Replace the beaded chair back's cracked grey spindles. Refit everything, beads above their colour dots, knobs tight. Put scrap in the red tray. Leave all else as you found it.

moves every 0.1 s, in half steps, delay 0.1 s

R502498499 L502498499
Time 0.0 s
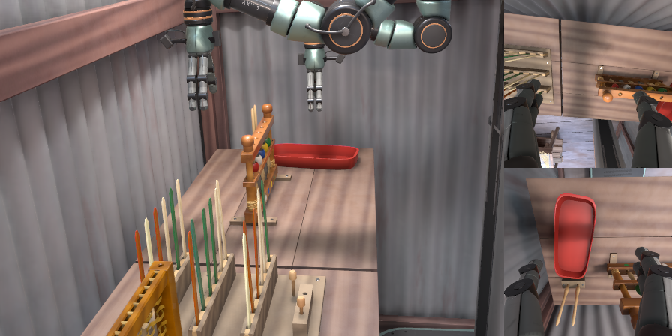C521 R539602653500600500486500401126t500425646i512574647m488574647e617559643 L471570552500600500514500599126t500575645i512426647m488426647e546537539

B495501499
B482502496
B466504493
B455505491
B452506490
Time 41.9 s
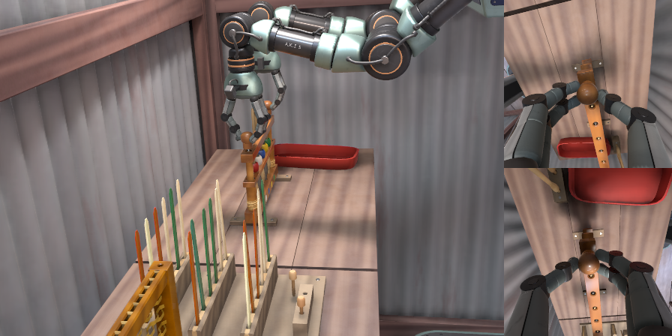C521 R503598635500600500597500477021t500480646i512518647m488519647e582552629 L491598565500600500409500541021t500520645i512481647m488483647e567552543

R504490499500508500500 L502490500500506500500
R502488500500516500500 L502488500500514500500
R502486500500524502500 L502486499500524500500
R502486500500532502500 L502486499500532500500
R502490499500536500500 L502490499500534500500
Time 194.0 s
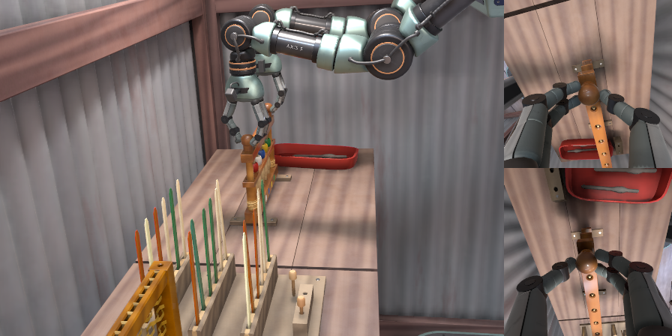C521 R504600634501600500597499474023t500477645i512517647m488516647e583551629 L491600565500600500410500543024t500524645i512482647m488483647e567551542

R502498500501584502500m500493497 L502498500500584500500t500490497
R502498500502602500500 L502498499500602500500t500493497i500509497m500507497
R504498501500606500500 L502498499500606500500t500493498
R504498501500606500500 L502498500500606502500m500507498
R504498501500608500500 L502498500500606502500i500508498m500506498
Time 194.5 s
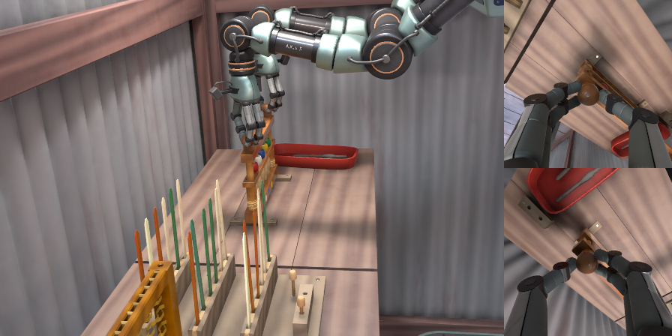C521 R504600634500600500548500412022t500477645i512517647m488516646e583551629 L491600565500600500469500595022t500522645i512483647m488483646e567551542

R504498501500608500500t500511496i500492497m500492497 L502498500500608500500t500491497i500509497m500507498
R504498501500608500500t500512496i500491497m500491497 L502498500500608500500t500489497i500510497m500508497
R504498499500606500500t500513496i500490497m500490497 L504498501500606500500t500488496i500511496m500509497
R506496499500604500500 L504498501500604500500
R506498499500606500500 L504498501500606500500t500491497i500509497m500508497
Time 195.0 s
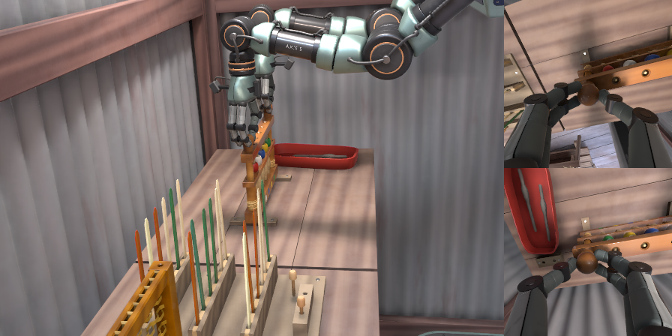C521 R503600634500600500453500412022t500477645i512517647m488516647e583551629 L491600565500600500563500578022t500522645i512483647m488483646e567551542

R506498499500608500500i500489496 L504498501500608500500t500492498i500508498m500507498
R506498499500608500500 L504498501500608500500t500491497i500509497m500508497
R507498498500606500500 L504498501500606500500t500489496i500510496m500509497
R507498498500606500500 L504498501500608500500t500488496i500511496
R505498497498606500500 L504498499500608500500t500490497i500509497m500508497
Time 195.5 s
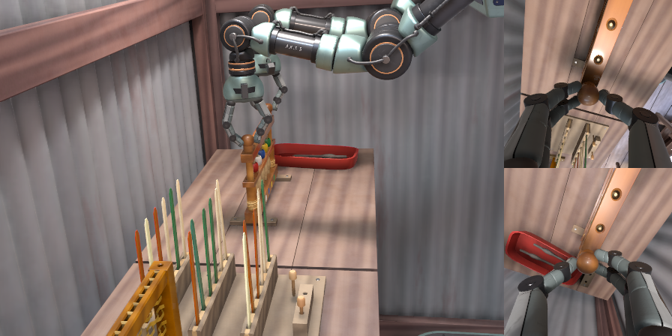C521 R503600635500600500402500482021t500478645i512517647m488516647e583552629 L491600565500600500600500500022t500522645i512483647m488483646e567551542

R505498497498608500500 L504498499500608500500t500492498i500508498m500507498
R505498497500608500500 L504498499500608500500i500507498m500506498
R505498497500604500500 L504498499500604500500t500491497i500509497m500507497
R505498497500604500500 L504498499500604500500t500489496i500510497m500508497
R505498497498606500500 L504498499500606500500t500491497i500509497
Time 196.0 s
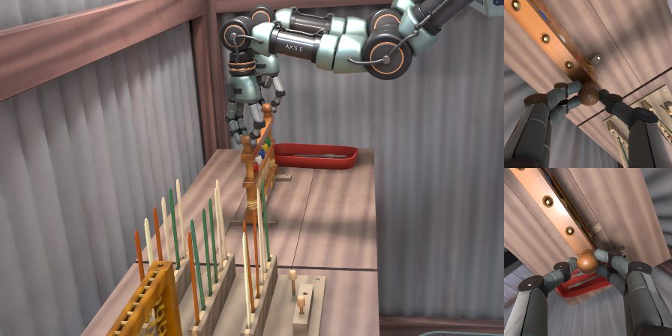C521 R504600635500600500431500573021t500478645i512517647m488516647e583552629 L491600565500600500553500416022t500522645i512483647m488483646e567551542

R503498497498606500500 L504498499500606500500t500492498i500508498m500506498
R503498497500606500500 L504498499500606500500t500492497m500507498
R503498497500608500500 L502498499500608500500t500490497i500509497m500508498
R503498497500608500500 L502498499500608500500t500489496i500510496m500509497
R503498497500606500500 L502498499500606502500t500490497i500509497m500507498
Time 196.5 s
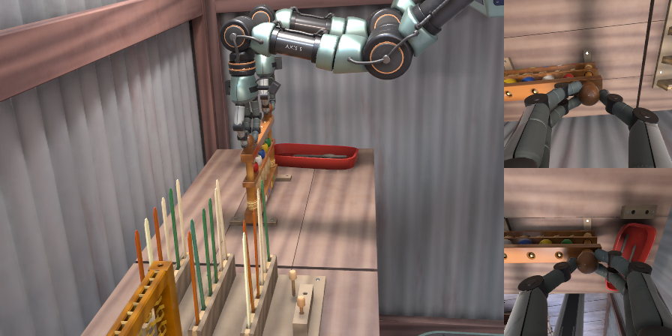C521 R504600635500600500533500594021t500478645i512517647m488516647e583552629 L491600565500600500450500414022t500522645i512484647m488484646e567551542

R503498497500606500500 L502498499500606502500t500492498i500507498m500506498
R502498499500604500500 L502498499500604500500
R502498499500606500500 L502498499500606500500t500492497
R502498499500600500500 L502498499500600500500
R502498499500560502500 L502498499500560500500
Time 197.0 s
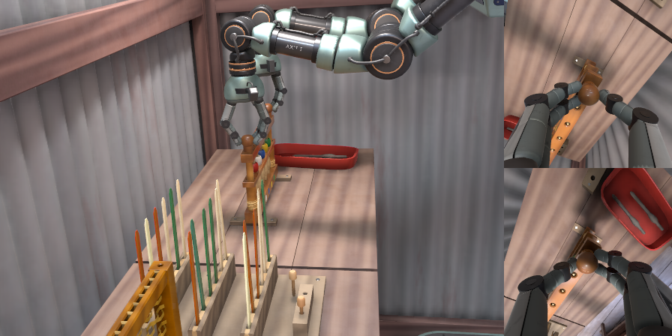C521 R504600635500600500594500533021t500478645i512517647m488516647e583551629 L491600565500600500401500486022t500523645i512483647m488484646e567551542

R502498499500522502500 L502498499500522500500
R502496499500504500500
hold
Rt500510497i500492497m500493497 Lt500494498i500505498m500504498
R502498499500498500500t500503499i500497499m500497499 Lt500498500i500502500m500502500
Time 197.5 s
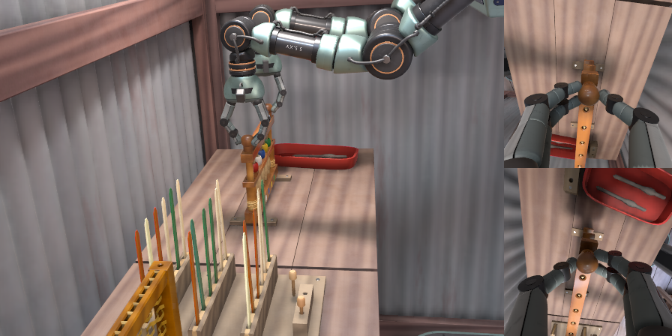C521 R504600635500600500600500506021t500478645i512517647m488516647e583551629 L491600565500600500401500513022t500523645i512483647m488484646e567551542

R502498499500496500500t500499500i500501500m500501500 L502498500500498502500t500501500i500499500m500499500
Rt500498500i500502500m500502500 L502498500500496502500t500502500i500498500m500498500
R502498500500490500500t500497500i500503500m500503500 L502498499500488500500t500503500i500497500m500497500
R502498500500454500500t500496500i500504500m500504500 L500498498502454500500t500503500i500497500m500497500
R502498500500416502500t500497500 L500498498502416500500
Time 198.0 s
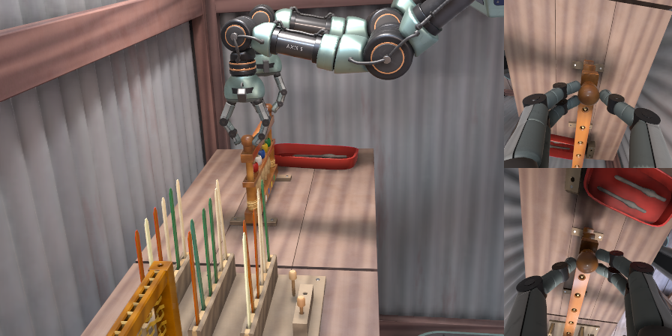C521 R504600634500600500599500515028t500475646i512520647m488518647e583551629 L491600565500600500400500504028t500526645i512481647m488481647e567551542

R502498499500398502500t500501500i500504500m500504500 L502498500500398500500t500499500i500495500m500496500
R504498499500394500500m500504500 L504496501500394500500
R504496501500394500500 L504496501500394500500m500497500
R502496500500394500500 L504498499500394500500
R502498500500394500500 L502498499500394500500i500500499
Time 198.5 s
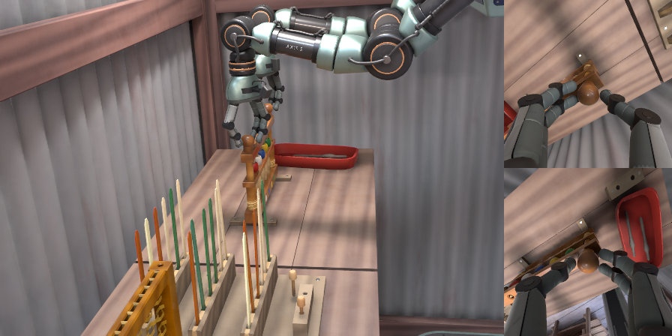C521 R504600635500600500545500589032t500475646i512524647m488524647e583551629 L491600565500600500439500421032t500525645i512476647m488477647e568551542

R502498499500392500500 L502498499500394500500
R504498499500394502500 L502498499500394500500
R504498499500394502500 L502498499502392500500
R502498499500396500500 L502498499502396500500
R502498500500394500500 L502498499500394500500
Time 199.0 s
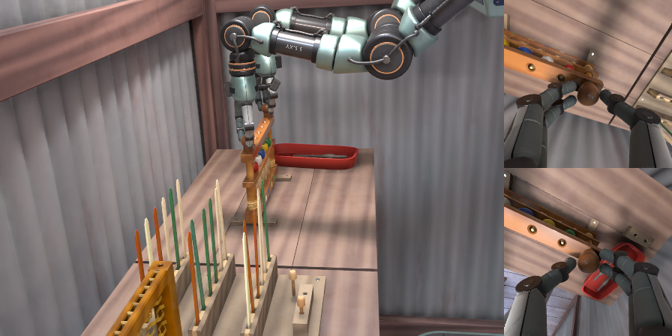C521 R504600635500600500450500586032t500475646i512524647m488524647e583552629 L491600565500600500533500406032t500525645i512476646m488476647e568552542

R502498500500394500500 L502498500500396500500
R502498500500394500500 L504498501500394500500
R502496499500394500500 L504498501500394500500
R504498499500394500500 L502498499500394500500
R504498499500392500500 L502496499500392500500
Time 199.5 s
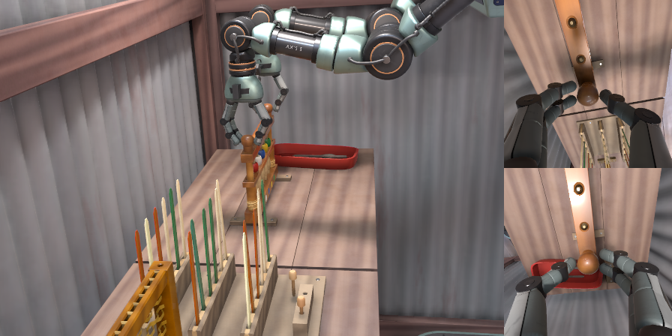C521 R504600634500600500400500505032t500475646i512524647m488524647e583551629 L491600565500600500597500475032t500525645i512476646m488476647e567551542

R502498499500394500500 L502496499500394500500
R502498500500396500500 L502498500502396500500
R502498500500394502500 L504498501500394500500
R502498500500394502500 L504498499500394500500
R504498499500392500500 L502498499500392500500
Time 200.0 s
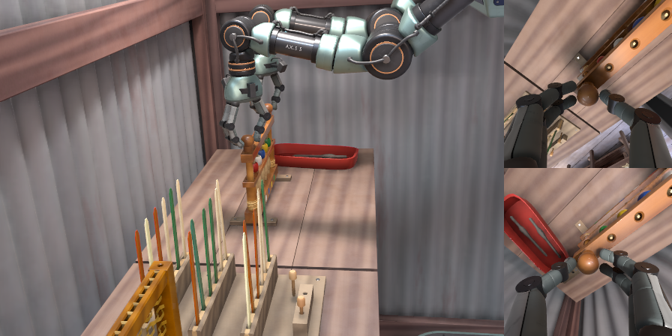C521 R504600634500600500441500419032t500475646i512524647m488524647e583552629 L491600565500600500573500568032t500525645i512476646m488476647e567551542

R504496499500396500500 L502498499500396500500
R502496499500394500500 L502498499500394500500
R502498500500394500500 L502498499500394500500
R502498500500396500500 L502498499500396500500
R502498499500392500500 L502498500500392500500
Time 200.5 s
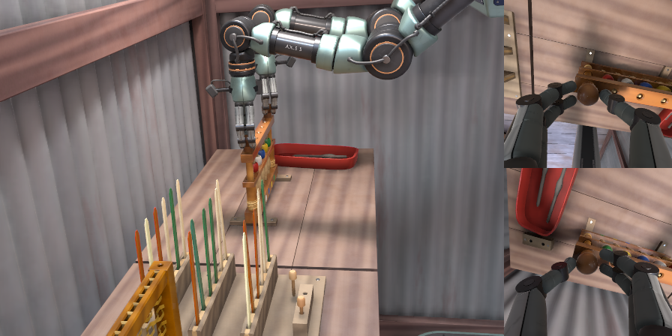C521 R504600635500600500535500406032t500475646i512524647m488524647e583551629 L491600565500600500484500599032t500525645i512476646m488476647e567551542

R502498499500392500500 L504498501500392500500
R504498499500396500500 L504496501500396500500
R504498501500402502500 L502498499500402500500
R502498500500440502500 L502498499500440500500
R502498500500478500500 L502498499500478500500
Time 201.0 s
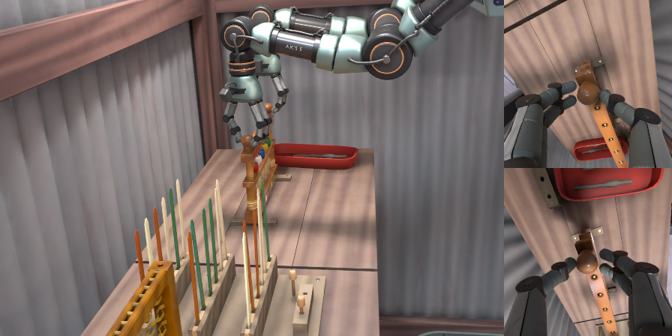C521 R504600635500600499596500473032t500475646i512524647m488524647e583552629 L491600565500600500411500545032t500525645i512476646m488476647e567551542

hold
hold
Rt500505500i500494500m500494500 Lt500496500i500504500m500505500
L504496499500502500500
Rt500505500i500494500m500494500 Lt500496500i500504500m500505500
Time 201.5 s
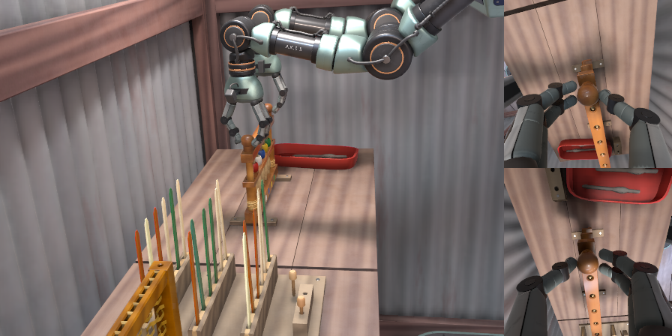C521 R504600635500600500597500477026t500477646i512520647m488520647e583551629 L491600565500600501409500542027t500523645i512478646m488479647e567551542

Rt500500499i500494500m500494500 L502498500500500500500t500501500i500504500m500505500
Ri500499500m500497500 Lt500501500i500504500m500505500
R504498499502502500500t500513495i500491496m500491496 L504498499i500504500m500501500
Rt500526490i500483493m500484493 L502498499500502502500t500489497i500507498m500508497
R502498499500510500500t500534483i500477489m500477489 L502498500500512502500t500480492i500512495m500514494
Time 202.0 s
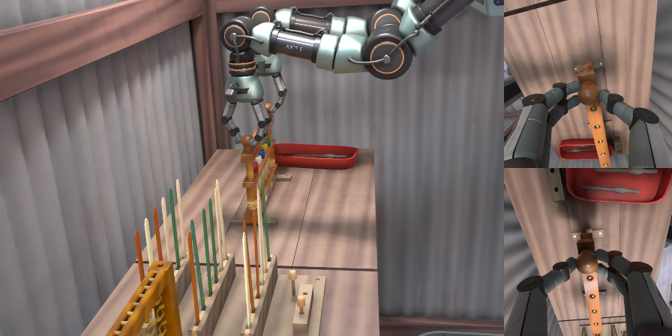C521 R504600635500600500597500476022t500478645i512517646m488516646e583551629 L491600565500600500409500542025t500524646i512482647m488482647e567551542

R502496499500546500500i500478490m500478490 L502498500500546500500t500476490i500515494m500517493
R504496499500584502500t500531484 L502498499500584500500i500515494m500517493
R504496499500602502500 L504496499500602500500t500477490i500517493m500519492
R504496499500606500500 L504496499500606502500t500477490
R504496499500606500500 L502496499500606500500t500476490i500518493
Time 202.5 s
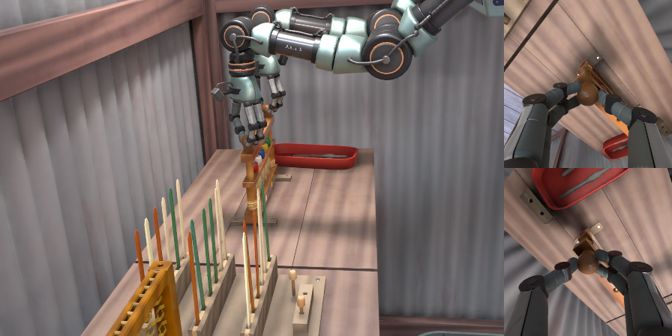C521 R504600635500600500557500418020t500480645i512517646m488516646e583552629 L491600565500600500460500592020t500520645i512483646m488483646e568552542

R504496499500606500500 L502496499500606500500t500476489m500520492
R504496499500608500500 L502496499500606500500t500475489
R505496497500608500500 L502496499501608502500t500473488i500520492m500522491
R505496497500606500500 L502496499502606500500t500473487i500520491m500522490
R505496497500604500500 L502496499500606500500t500471485i500522490m500524489
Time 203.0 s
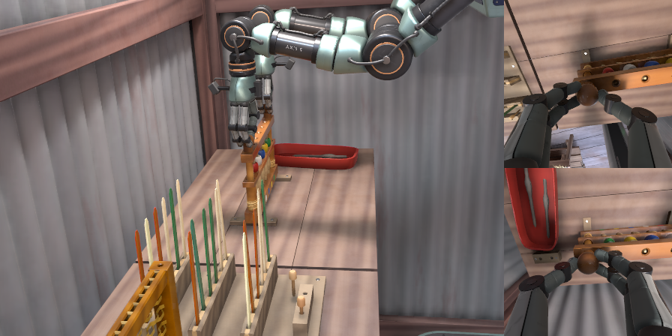C521 R504600635500600500462500408020t500480645i512517646m488516646e583552629 L491600565500600500555500583020t500520645i512483646m488483646e568552542

R505496497500606500500 L502496499500608500500
R505496497500606500500 L502496499500606500500
R505496497500608500500 L502496499500608500500
R505496497500604500500 L502496500502604500500
R505496497500604500500 L502496500502604500500
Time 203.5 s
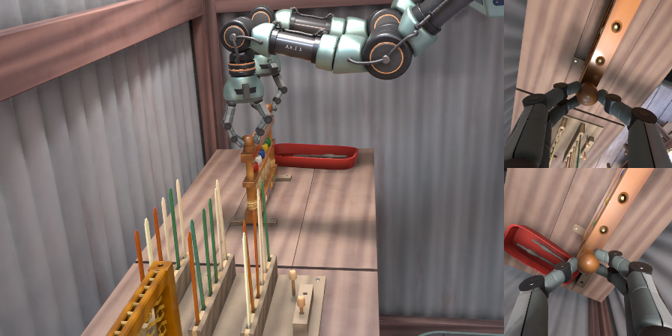C521 R504600635500600500402500482020t500480645i512517646m488516646e583552629 L491600565500600500600500499020t500520645i512483646m488483646e567551542

R503496497500606500500 L502496500500606502500
R503496497500604500500 L502496500500604502500
R503496497500604500500 L502496500500604500500
R502496499500608500500 L502496500500608500500
R502496499500608500500 L502496500500608500500
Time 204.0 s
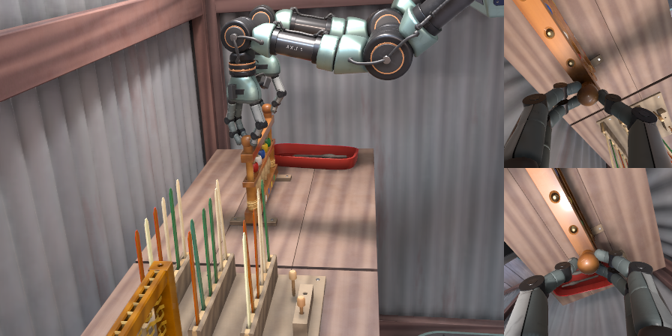C521 R504600635500600500424500565020t500480645i512517646m488517646e583552629 L491600565500600500562500421020t500520645i512483646m488483646e568552542

R502496499500606500500 L504496501500606500500
R502496499500606500500 L504496501500606500500
R504496499500606500500 L504496501500606500500
R504496499500600500500 L504496501500602500500
R504498499500500500500t500530485i500477490m500476489 L504496499500500500500
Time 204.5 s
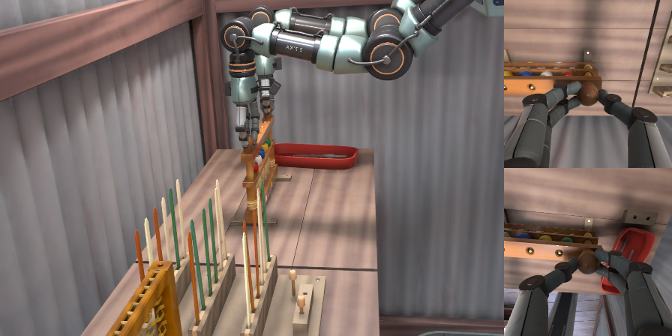C521 R504600635500600500520500598020t500480645i512517646m488517646e583551629 L491600565500600500461500408020t500520645i512483646m488484646e568552542

hold
hold
hold
hold
R504496501500500500500
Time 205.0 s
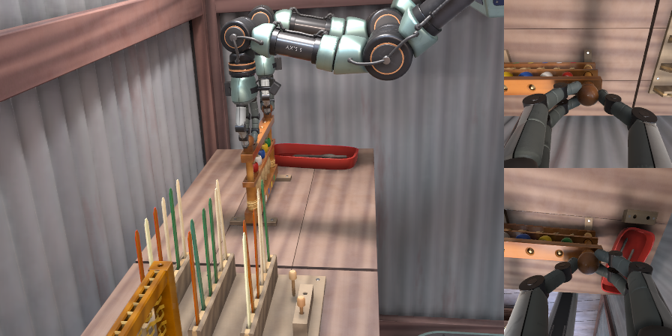C521 R504600635500600501504499600020t500480645i512517646m488516646e583552628 L491600565500600500477500403020t500520645i512483646m488483646e568552542

R504496501500512500500
R504496501500526500500
R504496501500532502500
R504496501500530502500
R504496499500518500500
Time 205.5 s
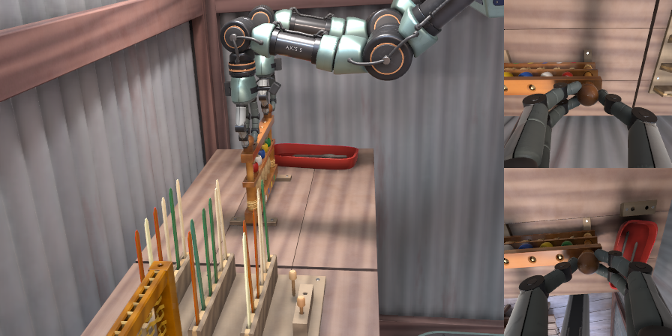C521 R504600635500600500523500597020t500480645i512517646m488517646e583552629 L491600565500600500476500403020t500520645i512483646m488483646e568552542

R504496499500508500500
hold
hold
R504496499500504500500t500516494i500488496m500488496 Lt500484494i500511496m500513496
Rt500499500i500499500m500499500 L504496499500500500500t500499500i500501500m500501500
Rt500499500i500501500m500501500 Lt500501500i500499500m500499500
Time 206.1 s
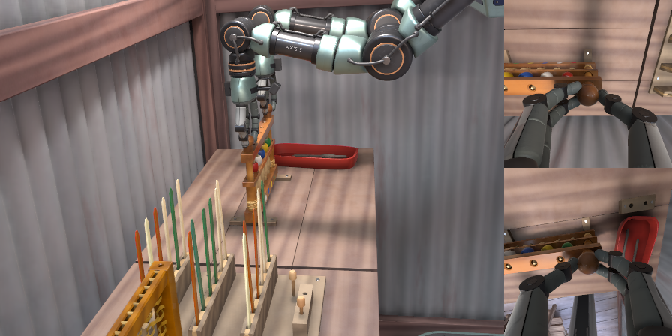C521 R504600635500600501527499596020t500480645i512517646m488517646e583552628 L491600565500600500476500403020t500520645i512483646m488483646e568552542

Rt500498500i500502500m500502500 L504496499500498500500t500502500i500497500m500498500
Rt500497500i500503500m500503500 Lt500503499i500496499m500497499
R502496500t500492500i500509500m500510500 Lt500508500i500490500m500490500
R502492500500498500500t500484500i500520499m500517500 L502492500500498500500t500517500i500483500m500479499
R504486501500494500500t500481500i500522500m500521500 L502486499500494502500t500519501i500479501m500478500
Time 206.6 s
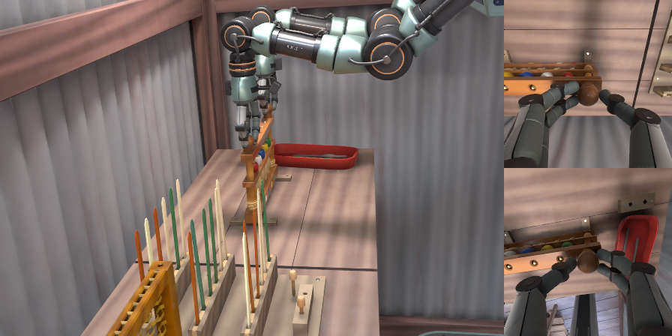C521 R504600635500600500528499596035t500472645i512524647m488524647e583551629 L491600565500600500477500403035t500528645i512476646m488475647e567551542

R505476503500488502500t500487500i500516500 L503476495500488502500t500513501m500485500
R510466509501484504500 L507468489501484502500t500506500
R520462519504480507500 L510460474504480509500
R530462530505476512500i500501500 L518462459505476514500
R541466543506474518500 L524466444506472516500
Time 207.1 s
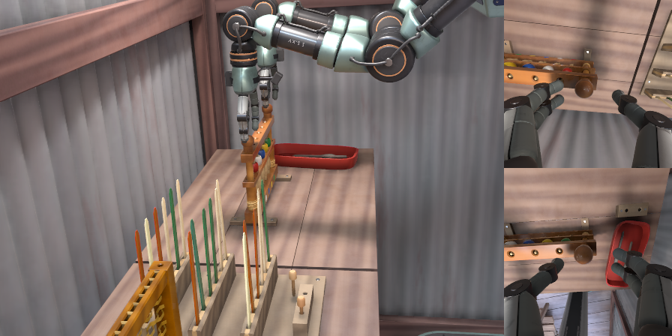C521 R505594637497600502517499599069t500457645i512543647m488542647e585554628 L492593562496600501488501401069t500543646i512458647m488457647e569554541

R547470552507474520500 L524472436507472520500
R545476552508476518500 L523476438506476520500
R537480544506478516500 L521480447505480515500
R526486531505484512500 L513486462504484511500
R516492520502490507500 L508492475502490507500
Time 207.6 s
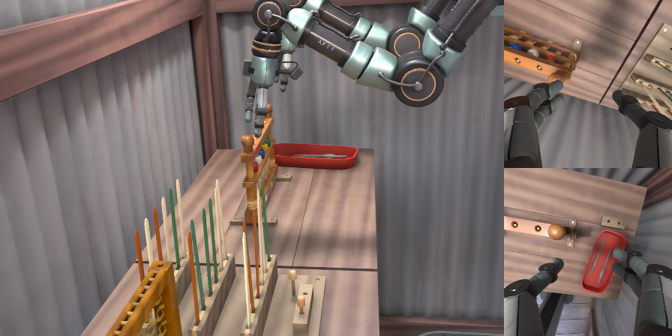C521 R517586651478597505493493599069t500456645i512543647m488542647e600566635 L498586546478597504513507401069t500544646i512457647m488457647e581566530

R508496508
L503498497
R502498499500500500500 L502498500500500500500
hold
hold
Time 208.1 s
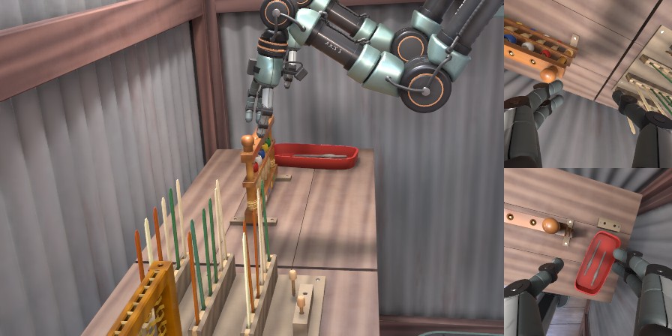C521 R518585652476597505490493599069t500456645i512543647m488542647e601566637 L498585544476597505516509402069t500544646i512457647m488457647e581566529

hold
R502498500
hold
hold
hold
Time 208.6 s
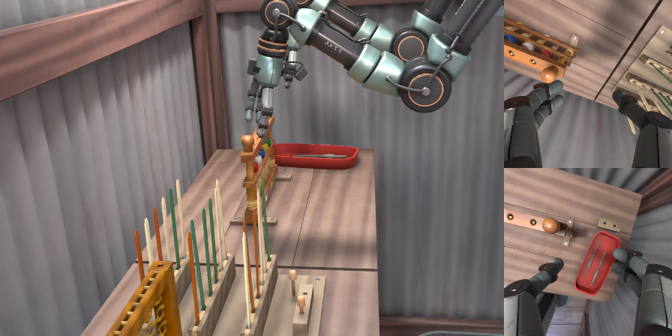C521 R518585652476597505490493599069t500456645i512543647m488542647e601566637 L498585544476597504516509402069t500544646i512457647m488457647e581566529

hold
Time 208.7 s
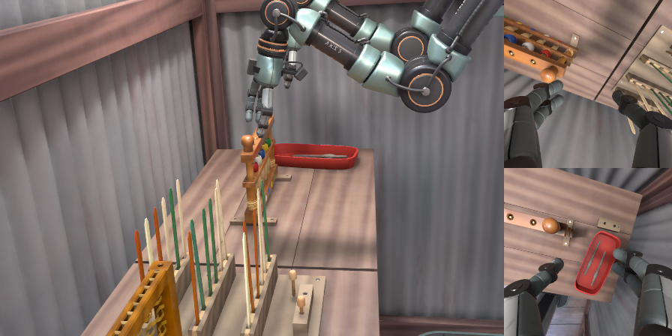C521 R518585652476597505490493599069t500456645i512543647m488542647e601566637 L498585544476597504516509402069t500544646i512457647m488457647e581566529

hold
hold
L502498499
done
